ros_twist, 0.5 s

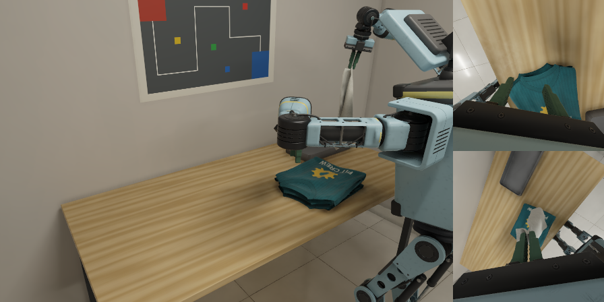R 464 -94 562, 20 1 -98, -72 -68 -15, 6. L 414 284 239, -1 0 -100, 88 -48 0, 60. Base. Camera -434 1210 779, 76 -52 -39, -57 -82 -2

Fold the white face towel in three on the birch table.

right_twist: {linear: {x: 0.000, y: 0.000, z: 0.000}, angular: {x: 0.00, y: 0.00, z: 0.00}}
right_gripper: {position: 0.007}
left_twist: {linear: {x: 0.000, y: 0.000, z: 0.000}, angular: {x: 0.00, y: 0.00, z: 0.00}}
left_gripper: {position: 0.060}
cmd_vel: {linear: {x: -0.004, y: 0.039}, angular: {z: 0.000}}
